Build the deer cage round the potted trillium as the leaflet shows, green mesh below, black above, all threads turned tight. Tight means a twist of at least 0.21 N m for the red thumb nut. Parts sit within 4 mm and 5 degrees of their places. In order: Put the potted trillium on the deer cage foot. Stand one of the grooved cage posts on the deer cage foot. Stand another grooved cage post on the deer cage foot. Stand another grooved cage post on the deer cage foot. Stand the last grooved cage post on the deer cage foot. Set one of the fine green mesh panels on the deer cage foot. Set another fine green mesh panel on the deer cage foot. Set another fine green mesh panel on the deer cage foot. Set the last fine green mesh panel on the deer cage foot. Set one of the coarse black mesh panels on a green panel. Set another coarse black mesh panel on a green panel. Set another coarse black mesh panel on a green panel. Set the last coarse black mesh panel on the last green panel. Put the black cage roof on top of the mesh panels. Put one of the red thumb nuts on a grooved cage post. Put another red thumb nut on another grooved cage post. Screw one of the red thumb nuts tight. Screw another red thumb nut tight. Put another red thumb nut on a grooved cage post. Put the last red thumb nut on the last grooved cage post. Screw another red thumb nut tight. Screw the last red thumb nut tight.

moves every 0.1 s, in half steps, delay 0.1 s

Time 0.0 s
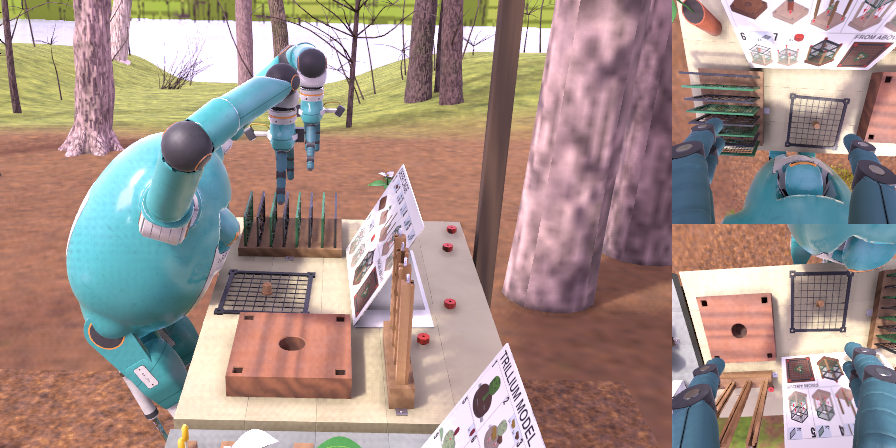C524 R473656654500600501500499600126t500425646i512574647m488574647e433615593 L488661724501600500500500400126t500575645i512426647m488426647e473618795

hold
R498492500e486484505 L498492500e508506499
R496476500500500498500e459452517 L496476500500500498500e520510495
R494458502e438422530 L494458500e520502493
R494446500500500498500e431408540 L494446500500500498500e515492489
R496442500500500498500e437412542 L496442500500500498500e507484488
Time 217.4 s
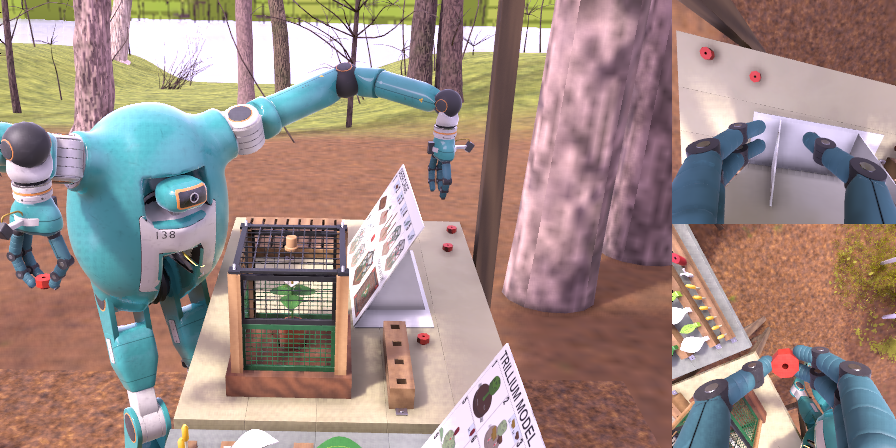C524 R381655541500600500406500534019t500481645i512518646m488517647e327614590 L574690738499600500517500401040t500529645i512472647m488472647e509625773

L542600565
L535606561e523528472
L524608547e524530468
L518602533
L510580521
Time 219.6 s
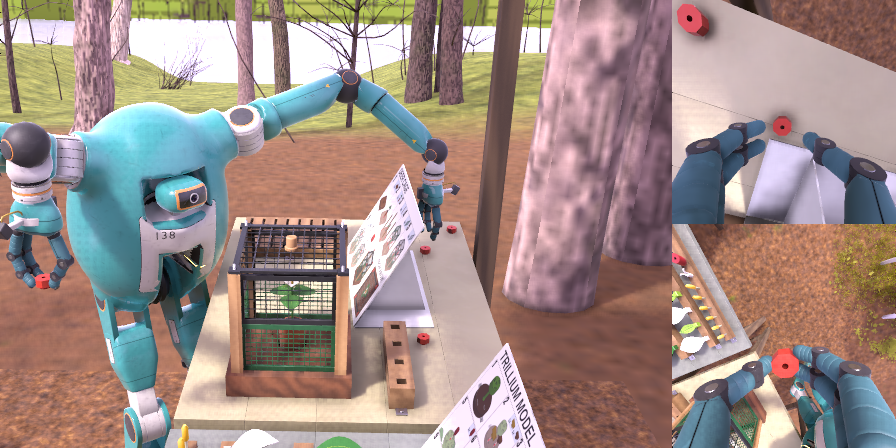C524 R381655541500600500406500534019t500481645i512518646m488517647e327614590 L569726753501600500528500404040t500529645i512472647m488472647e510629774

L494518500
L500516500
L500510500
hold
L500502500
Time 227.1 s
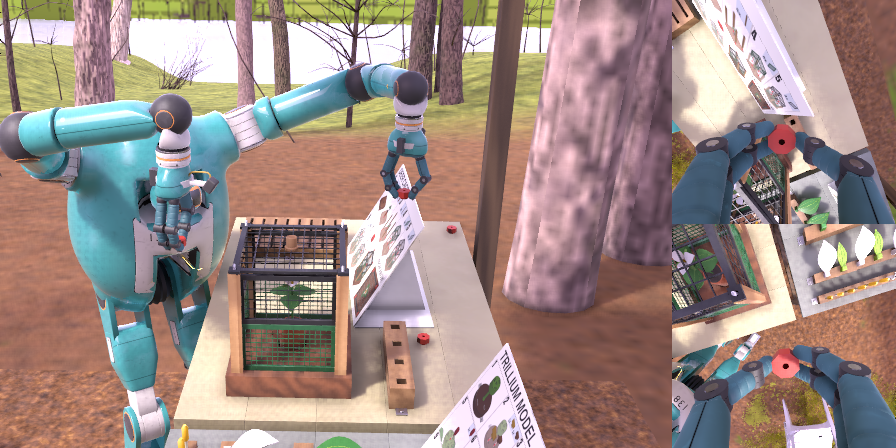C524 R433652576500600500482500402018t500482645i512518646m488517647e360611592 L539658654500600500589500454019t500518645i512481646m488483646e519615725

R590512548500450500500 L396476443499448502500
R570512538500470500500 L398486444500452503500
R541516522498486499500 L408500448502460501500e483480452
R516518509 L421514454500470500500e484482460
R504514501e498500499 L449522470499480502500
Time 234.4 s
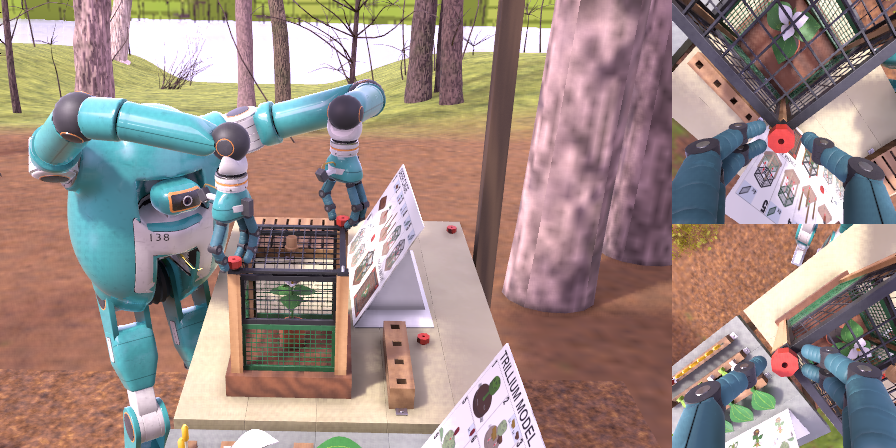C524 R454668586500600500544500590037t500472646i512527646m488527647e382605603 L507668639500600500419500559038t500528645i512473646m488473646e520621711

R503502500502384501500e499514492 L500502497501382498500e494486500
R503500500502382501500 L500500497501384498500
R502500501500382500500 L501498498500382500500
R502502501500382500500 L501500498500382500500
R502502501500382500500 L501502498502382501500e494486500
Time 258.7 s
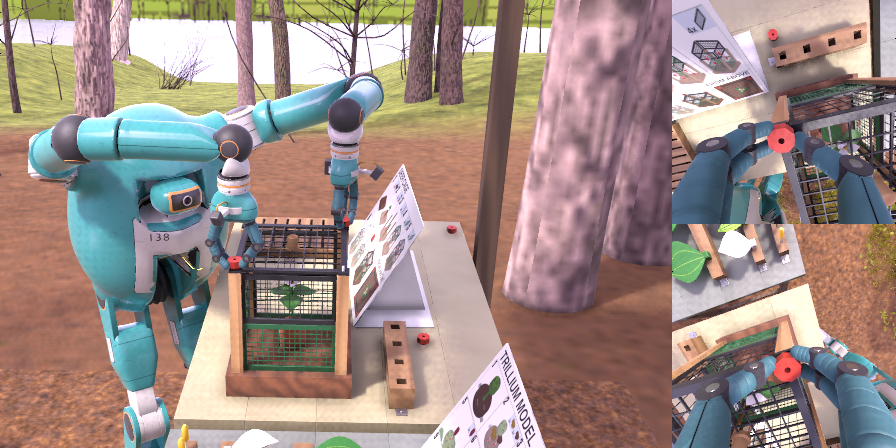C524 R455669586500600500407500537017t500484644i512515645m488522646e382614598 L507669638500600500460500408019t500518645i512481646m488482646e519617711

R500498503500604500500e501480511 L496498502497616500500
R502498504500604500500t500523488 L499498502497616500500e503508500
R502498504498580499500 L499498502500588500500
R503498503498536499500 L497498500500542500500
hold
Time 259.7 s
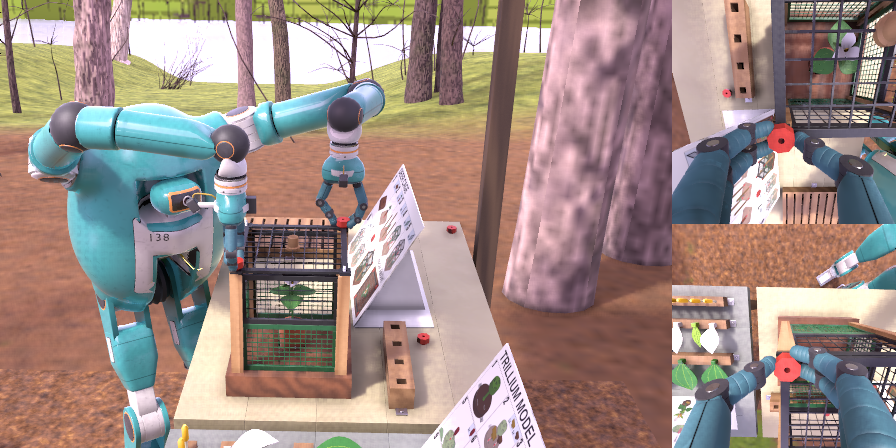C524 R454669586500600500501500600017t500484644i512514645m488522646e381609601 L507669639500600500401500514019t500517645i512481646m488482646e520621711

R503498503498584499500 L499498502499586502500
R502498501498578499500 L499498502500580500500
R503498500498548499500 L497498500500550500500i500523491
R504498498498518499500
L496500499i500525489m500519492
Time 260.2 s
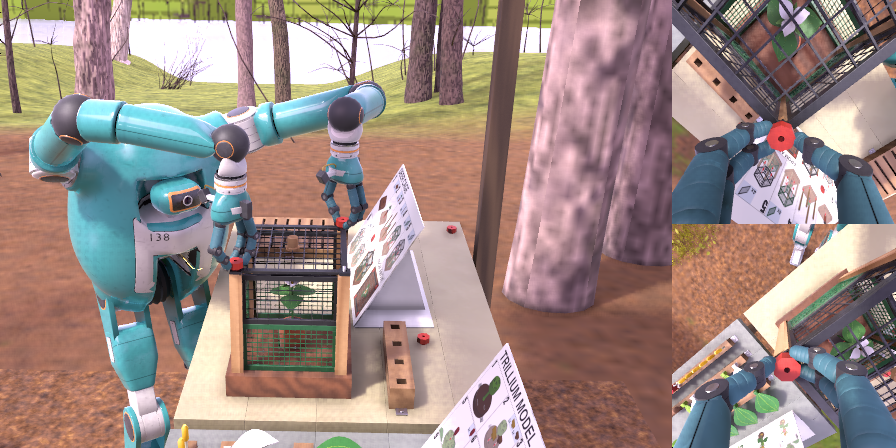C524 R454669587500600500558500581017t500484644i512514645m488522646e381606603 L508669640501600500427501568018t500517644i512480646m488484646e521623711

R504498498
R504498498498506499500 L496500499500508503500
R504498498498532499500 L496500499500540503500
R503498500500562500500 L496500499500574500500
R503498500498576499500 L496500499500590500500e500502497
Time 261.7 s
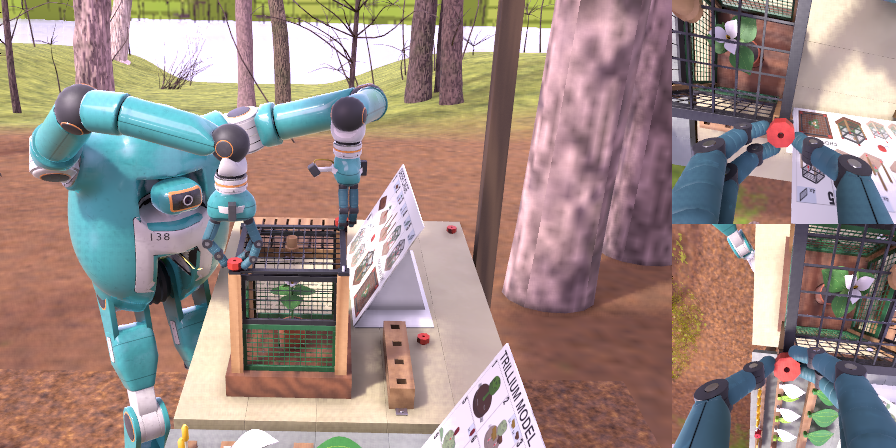C524 R454669588500600500599500512017t500483644i512513645m488522646e382602606 L509669640500600500488500599016t500516644i512477647m488489645e521624711

hold
R501496493t500519492i500489496m500482494 Lt500482492i500524491m500508497
Rt500507498i500496499m500494499 L487498500t500494498i500508498m500503499
R500494494t500499500i500501500m500501500 L487496500t500501500i500499500m500499500
R500494494t500498500i500502500m500502500 L490496499t500502500i500498500m500498500
R500494494t500498500i500503500m500503500 Lt500503500i500498500m500498500
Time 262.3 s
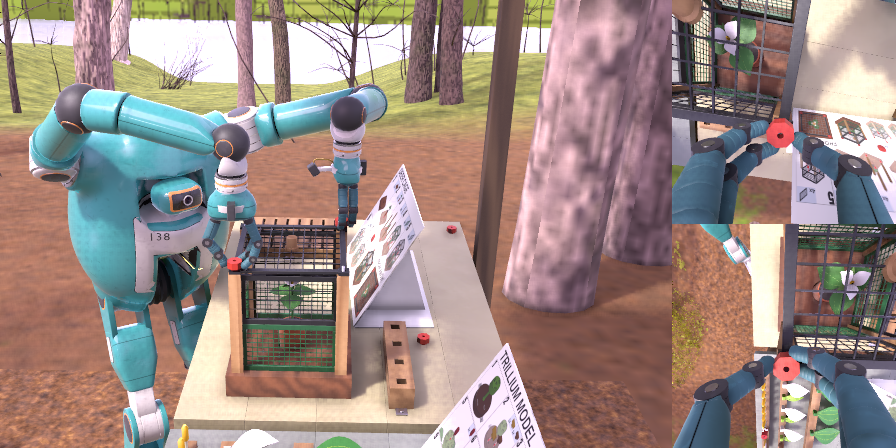C524 R454668588500600500600500509020t500481645i512514645m488522646e382601606 L509669640500600500488500599019t500517645i512476647m488487646e521624711

R498494496t500497499i500504500m500505500 L491496498t500504500i500497500m500497500
R498496496500500500500t500493500i500511500m500506500 L493494499t500510500i500493499m500486499
R500494497t500492500i500513500m500503500 L494492500i500495499m500484499
R498476499i500513500 L496476499i500499499m500484499
R497456500500498500500i500505500 L500460500500498500500i500503500m500493500
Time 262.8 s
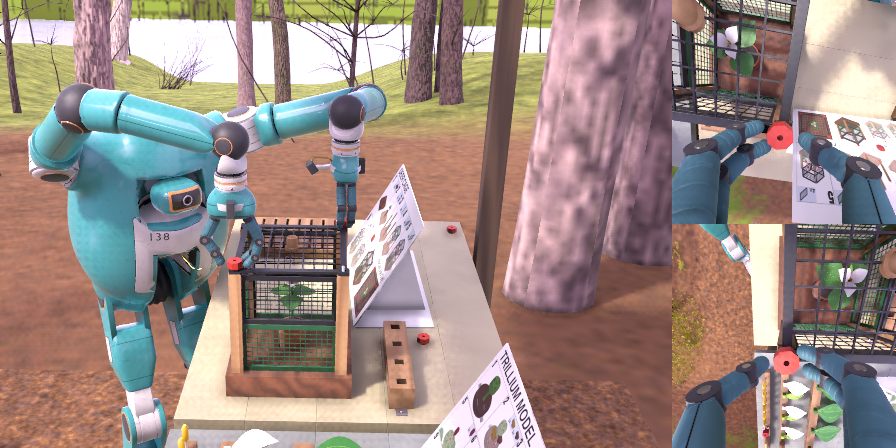C524 R454667587500600500600500508035t500474645i512524646m488528646e382601606 L508667640500600500489500599036t500526645i512469646m488476646e521624711

R489450504500490500500i500500501 L506460505500494500500t500501501m500500501
R475458508500478500500 L514472515500486500500m500503501
R444462513500452500500e440464496 L531484534500464500500m500503501
R413468518502428501500 L548496552500442500500
R397482522502418501500i500499500 L556518561500428500500
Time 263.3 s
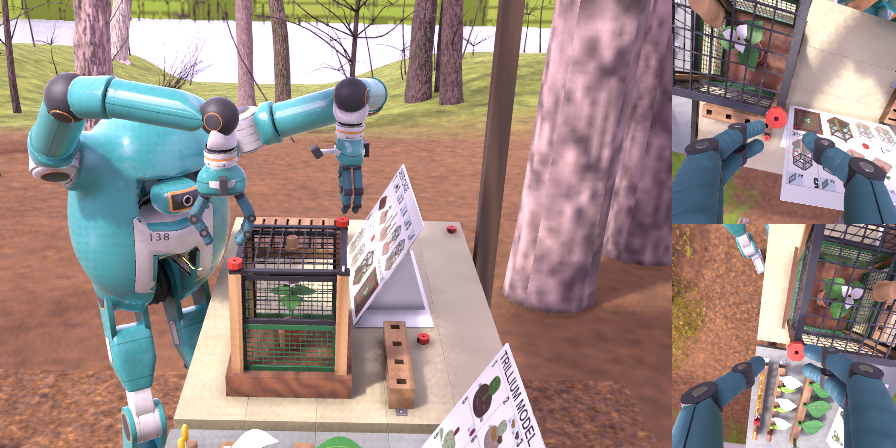C524 R447656588500600500596500528040t500471645i512529647m488528646e375595607 L511659643500600500475500597041t500529646i512472646m488471647e521621714

R397502522502418501500t500500501 L556538558503424500500m500501500
R419512518500438500500 L545542543503440500500
R444512513500462500500 L531534529500462500500
R471506507500482503500 L514518515500482500500
L505506504
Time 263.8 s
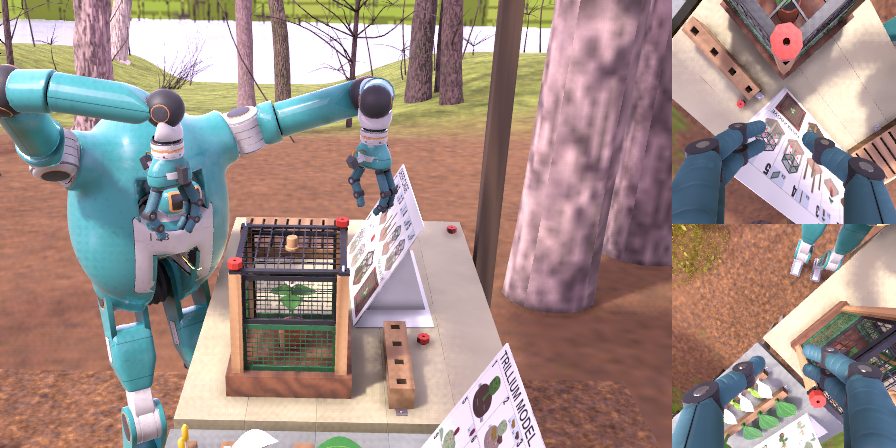C524 R424655593501600499561500579040t500471646i512528647m488528646e349593602 L524667657500600500426500568040t500529646i512472646m488472647e522623729

hold
hold
hold
hold
B497502502
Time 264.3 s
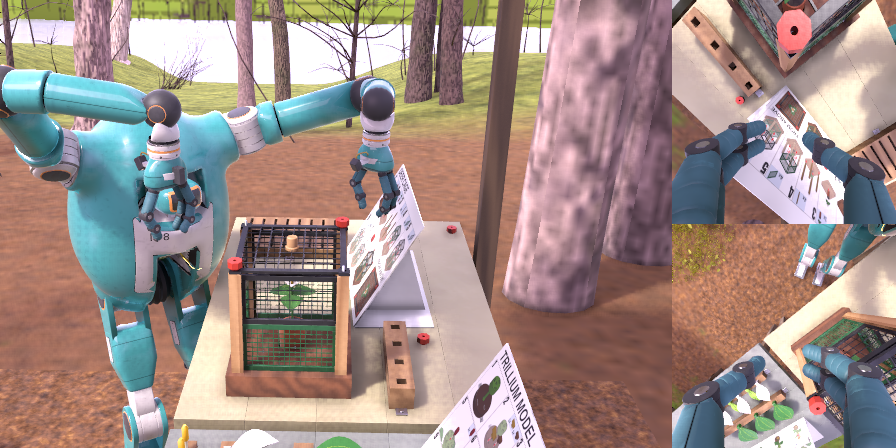C524 R422655594500600500559500581040t500471646i512528647m488528646e348593602 L524668657500600500425500566040t500529646i512472646m488472647e522624730

B489508506
B477516511
B467523516
B461528519
B459529520
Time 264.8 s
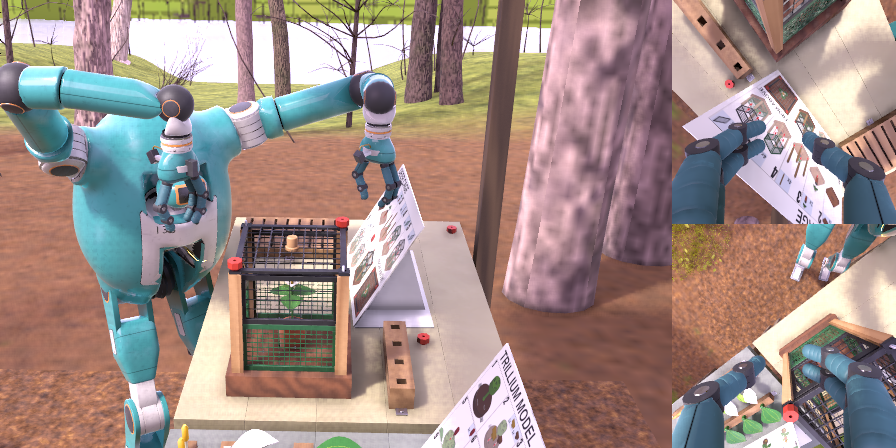C524 R427655608500600500556500583040t500471646i512528647m488528646e352593612 L527668676500600500422500563040t500529646i512472646m488472647e522624744

B462527518
B469521515
L499500496 B479514510
Le497492503 B491506504
hold
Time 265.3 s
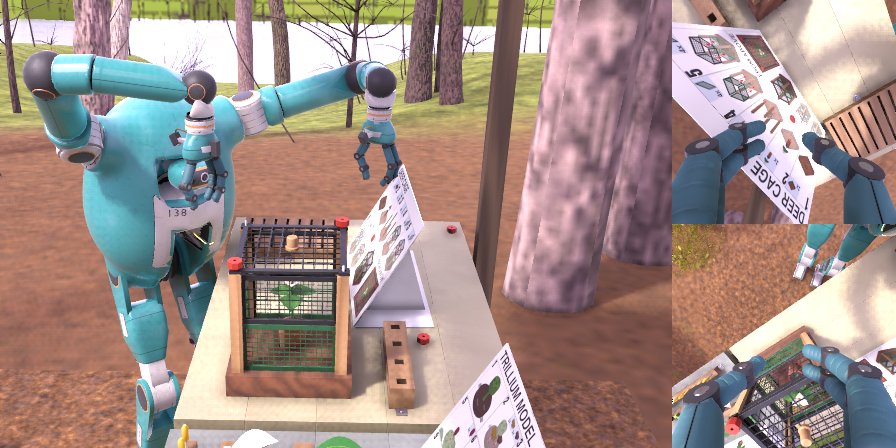C524 R433655633500600499551501586040t500471646i512528647m488528646e359593632 L528668705500600500419500558040t500529646i512472646m488472647e520624776

hold
hold
hold
hold
hold
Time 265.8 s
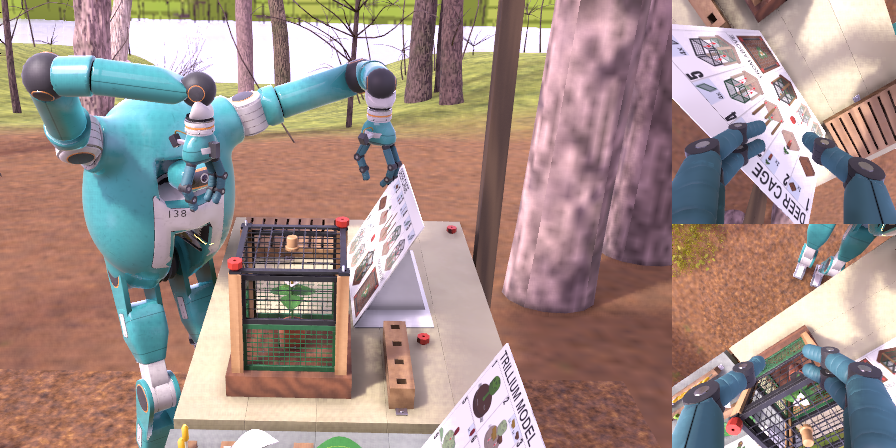C524 R433655631500600500552500586040t500471646i512528647m488528646e359593632 L528668704500600500419500559040t500529646i512472646m488472647e519623776

hold
hold
hold
L517500517500488500500
L538498539500472500500
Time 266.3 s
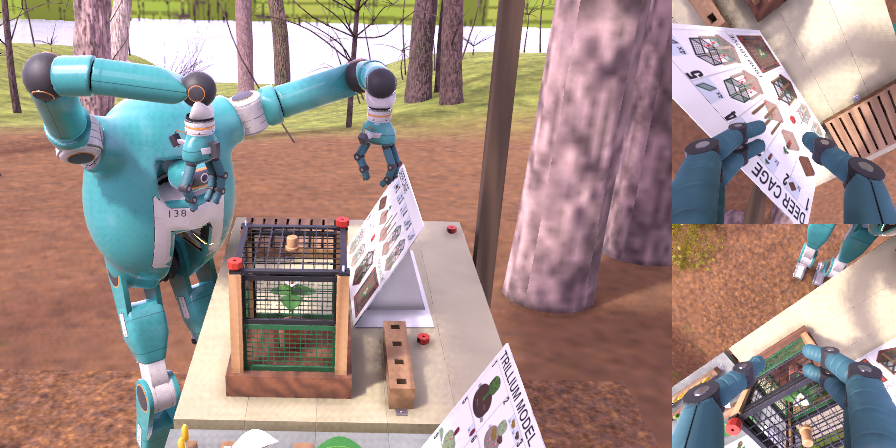C524 R433655631500600500552500586040t500471646i512528647m488528646e359593633 L529668704500600500418500558040t500529646i512472646m488472647e519623776

L561496563500452500500
L579496582500432500500
L585498593500416500500
L583502597501406499500
L581510600503400500500
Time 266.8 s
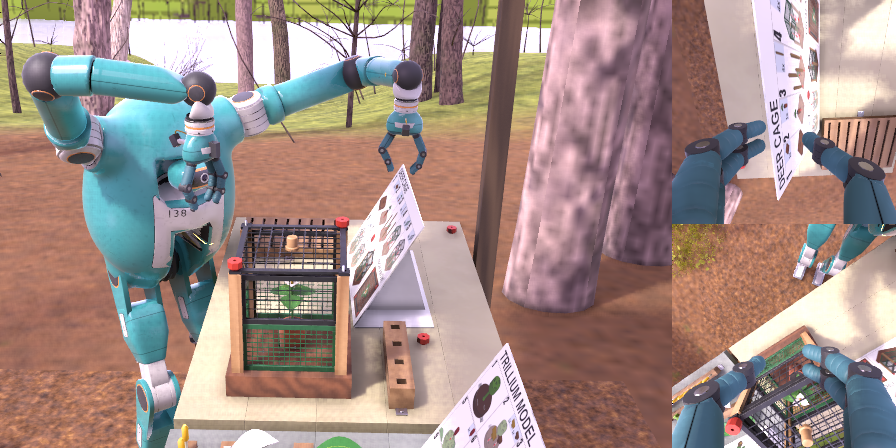C524 R433655631500600500552500586040t500471646i512528647m488528646e359593633 L548667725500600500400500500040t500529646i512472646m488472647e517623789

L575522600501396501500
L566534597501394499500
L561544591501394499500
L555554589501394499500
L551562584501394499500
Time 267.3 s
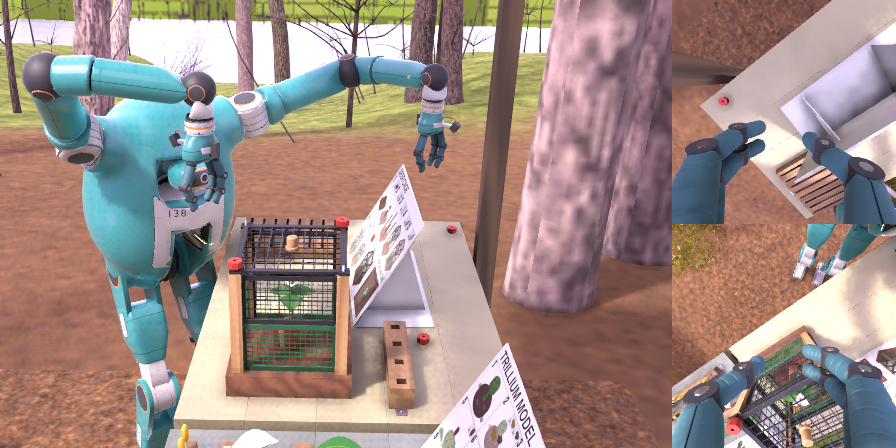C524 R433655631500600500552500586040t500471646i512528647m488528646e359593633 L567676751499600500447500416040t500529646i512472646m488472647e512625800

L550568580501396499500
L551572579501394499500
L550578580500394500500
L550586577500396500500
L548592573501402499500e519528473
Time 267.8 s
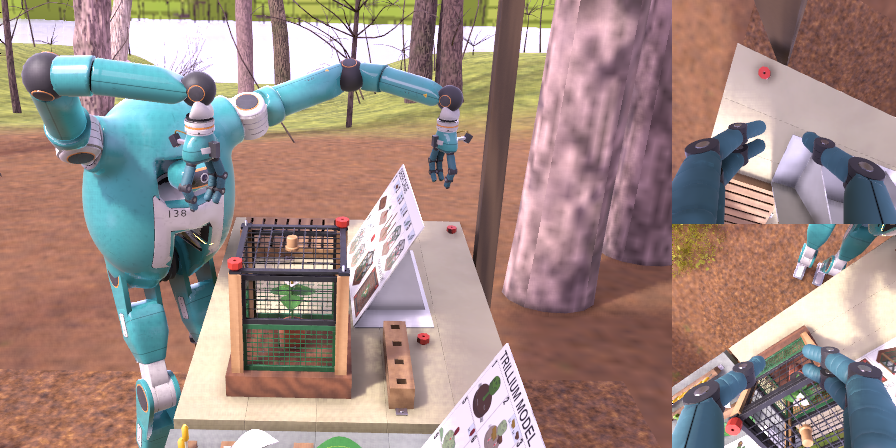C524 R433655631500600500552500586040t500471646i512528647m488528646e359593633 L581696774499600500544500410040t500529646i512472646m488472647e512628802

L546598570501406499500e523534464
L540602559500414497500e527552459
L530604546501430499500
L519576529501454499500
L505548511501476499500
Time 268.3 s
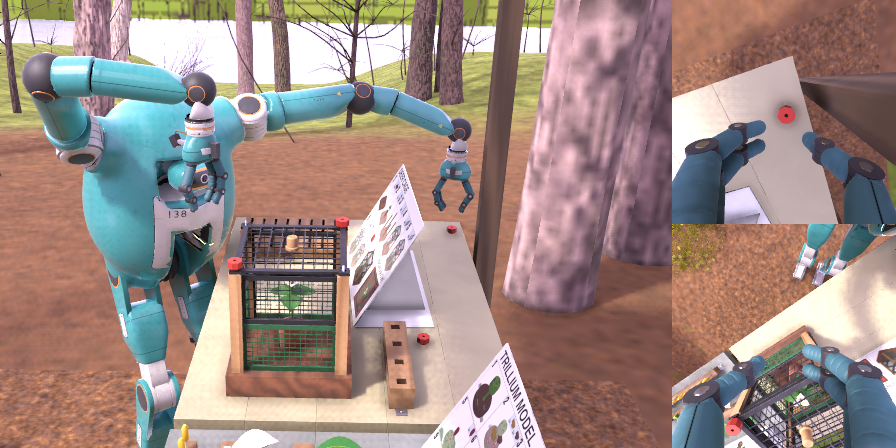C524 R433655631500600500552500586040t500471646i512528647m488528646e359593632 L591723790499600500595501468040t500529646i512472646m488472647e520642792

L500528503501490499500
L500516500
L501510499
hold
L500502500
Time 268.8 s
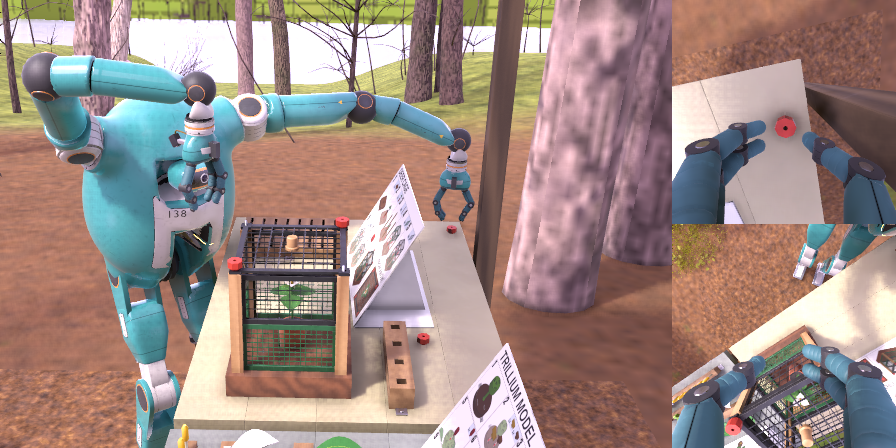C524 R433655631500600500552500586040t500471646i512528647m488528646e359593632 L592729790500600500597500474040t500529646i512472646m488472647e521648789

hold
hold
L503516497500520500500
L503534494500540500500
L503546494500536500500
L503544497500522500500t500495500i500504500m500505500
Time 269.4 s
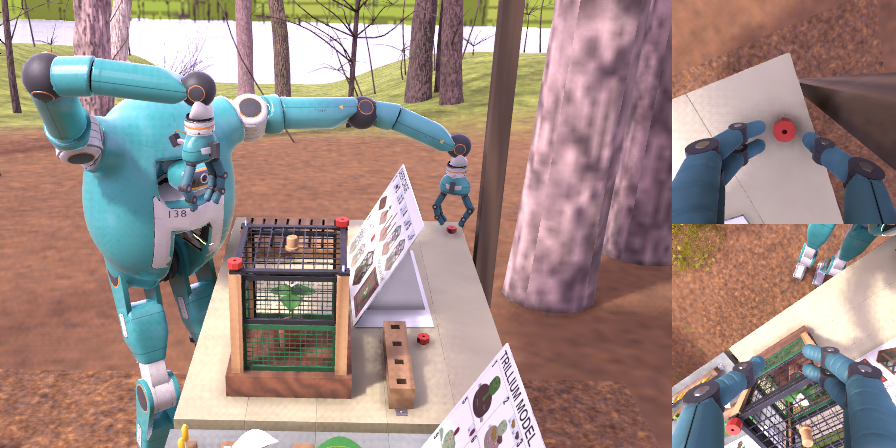C524 R433655631500600500552500586040t500471646i512528647m488528646e359593632 L592734790500600500590500457040t500529646i512472646m488472647e521652787

L501528499500510500500
Lt500494500i500504500m500505500
L500502500t500494500i500504500m500505500
Lt500494500i500504500m500505500
Lt500494500i500504500m500505500
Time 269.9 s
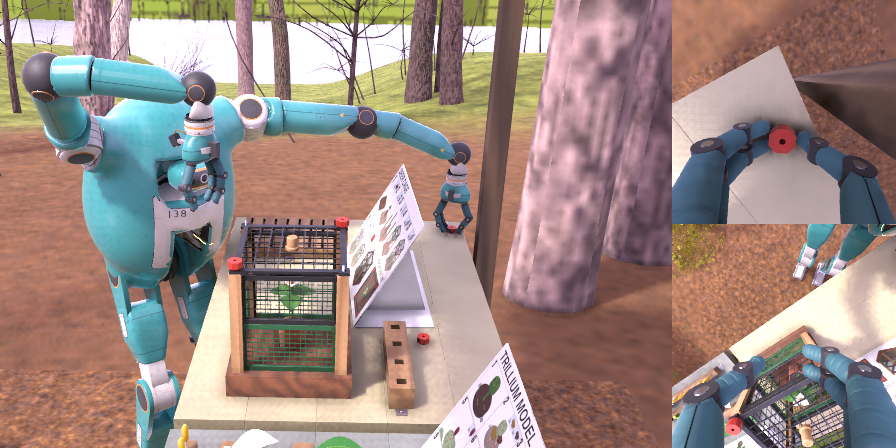C524 R433655631500600500552500586040t500471646i512528647m488528646e359593632 L593739789500600500587500451027t500522646i512477646m488478647e522658785

Lt500494500i500504500m500505500
Lt500499500i500499500m500506500
Lt500494498i500503499m500504499
Lt500486494i500509497m500509496
Lt500479490i500515495m500515494
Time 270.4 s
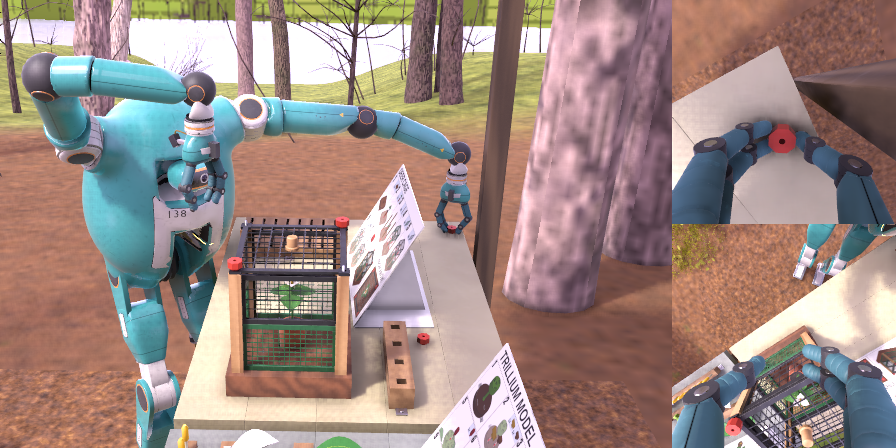C524 R433655631500600500552500586040t500471646i512528647m488528646e359593632 L593739789500600500587500451022t500519646i512479646m488481647e522658785

Lt500478490i500516495m500516494
Lm500517494
Lt500480491
Li500516494
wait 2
L500476500
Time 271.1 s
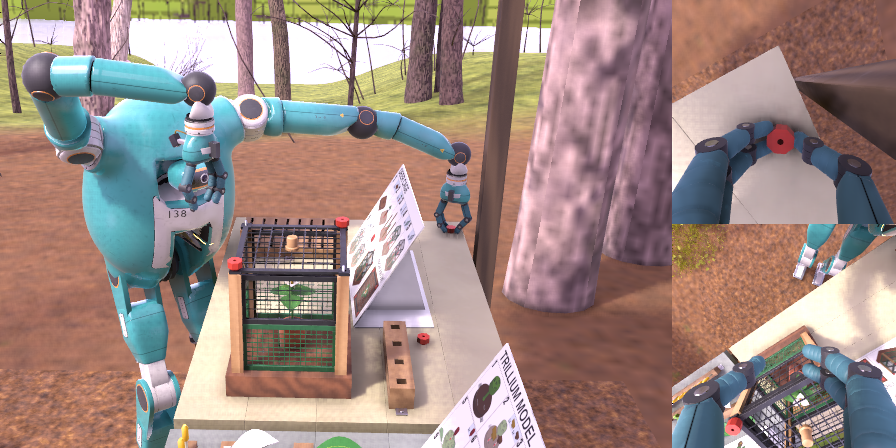C524 R433655631500600500552500586040t500471646i512528647m488528646e359593632 L592739789500600500587500451019t500516645i512480646m488482646e522658785

L500448497
L495424486
L485412467
L475412446
L464424426
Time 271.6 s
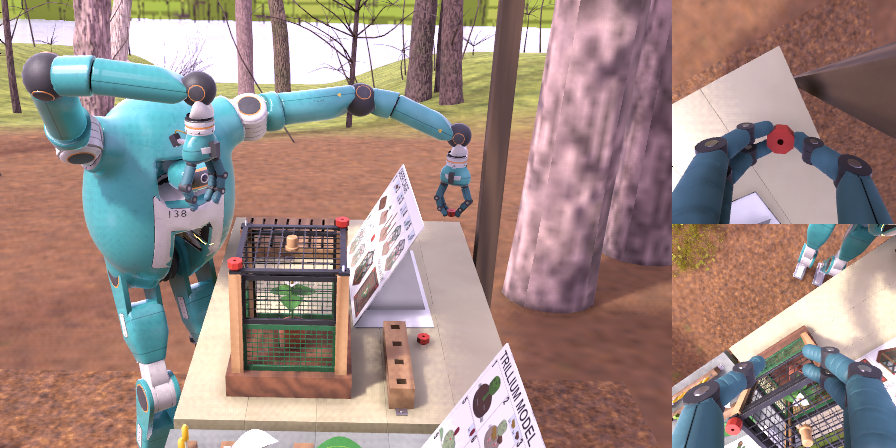C524 R433655631500600500552500586040t500471646i512528647m488528646e359593632 L590721784500600500587500451019t500516645i512480646m488482646e520643791

L460436416
L462446417
L468458433
L479470453
L490486476
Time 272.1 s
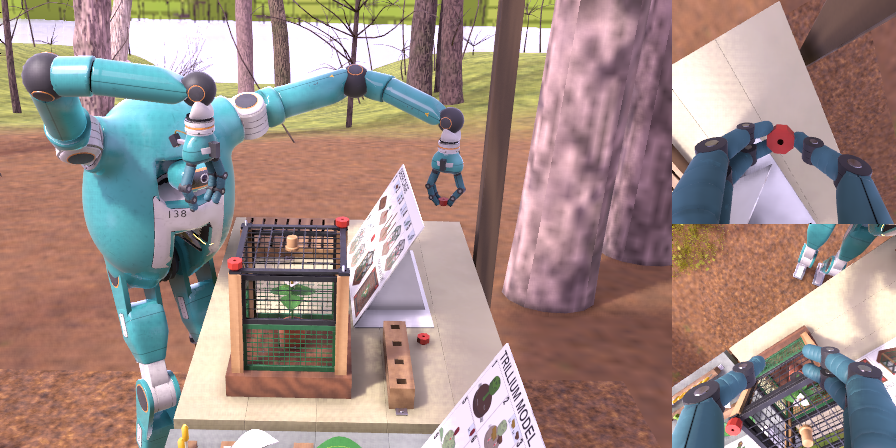C524 R433655631500600500552500586040t500471646i512528647m488528646e359593632 L581707766501600501587500451019t500516645i512480646m488482646e516631796

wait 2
L500500500
hold
B500498503
B501496508
B502493514
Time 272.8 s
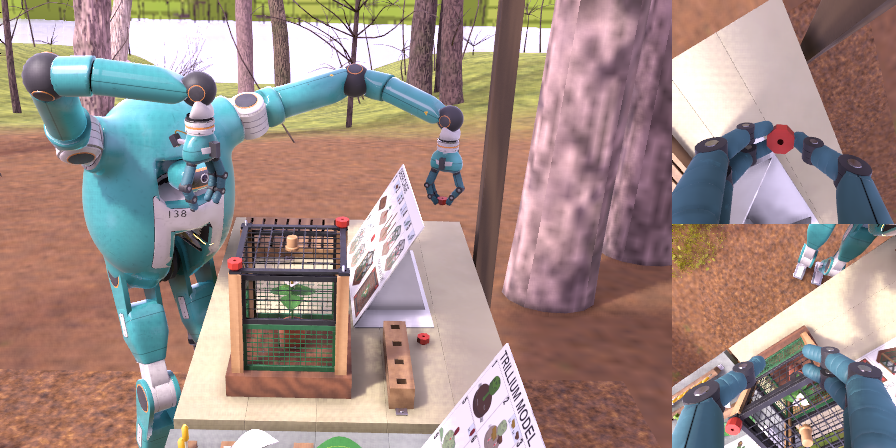C524 R433655631500600500551500586040t500471646i512528647m488528646e359593632 L580705763500600500587500452019t500516645i512480646m488482646e515631796

B503489519
B503486525
B503484530
B504481535
Lt500481492m500517493 B505478540
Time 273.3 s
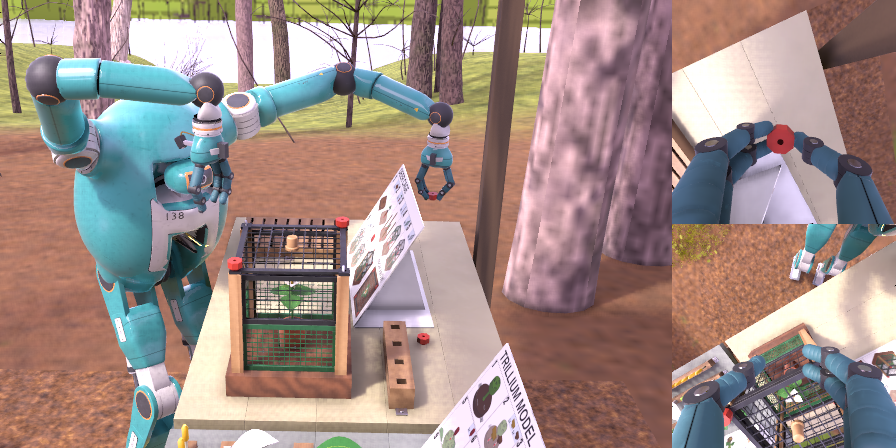C524 R438655630500600500544500590040t500471646i512528647m488528646e363593625 L573705773500600500591500459019t500516645i512480646m488482646e506631801

B506476545
B507474549
B507472553
B508470556
B508468559
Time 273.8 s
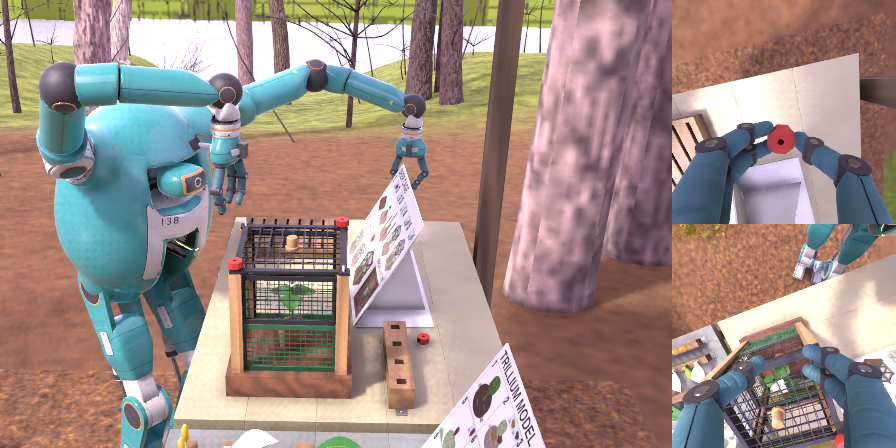C524 R448655629500600500527500596040t500471646i512528647m488528646e375593610 L555705794500600500597500476019t500517645i512481646m488482646e484631809

B509466563
B509465565
B509464567
B510463569
B510463571
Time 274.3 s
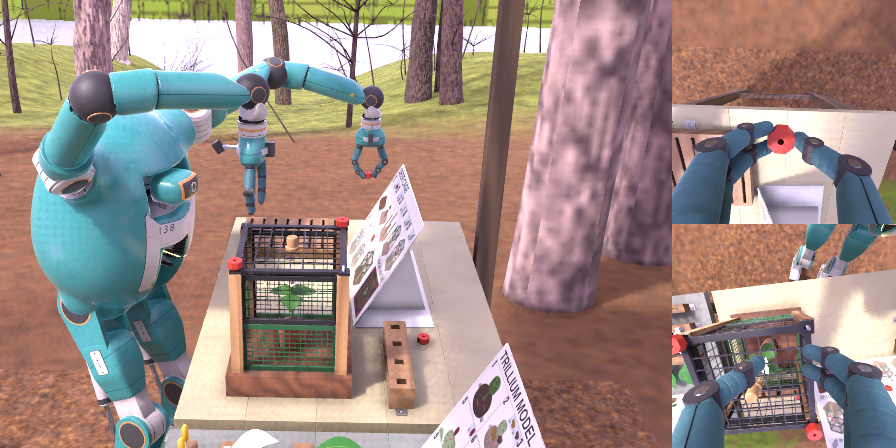C524 R461655629500600500503500600040t500471646i512528647m488528646e395593594 L525705816500600500600500500019t500517645i512481646m488482646e453631814

B510463571
B510461572
B510461572
B510462571
B510463570
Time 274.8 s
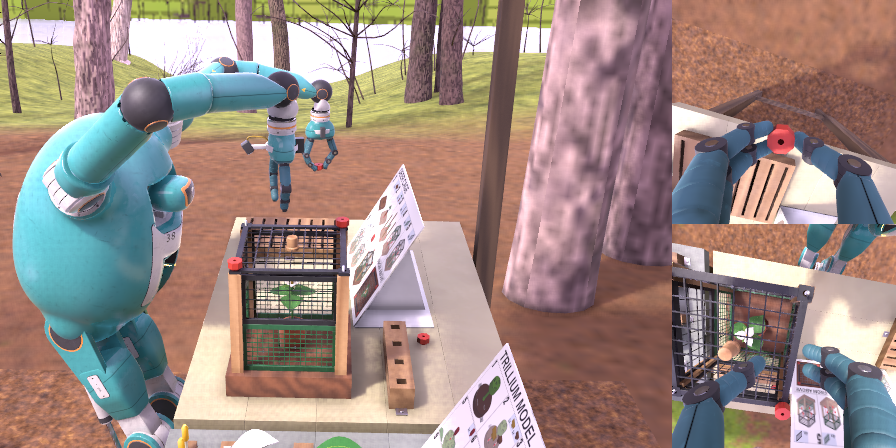C524 R475655635500600500476500597040t500471646i512528647m488528646e422593583 L486705831500600500596500527019t500517645i512481646m488482646e417631810

B510464569
B510464567
B509465564
B508467562
B508469558
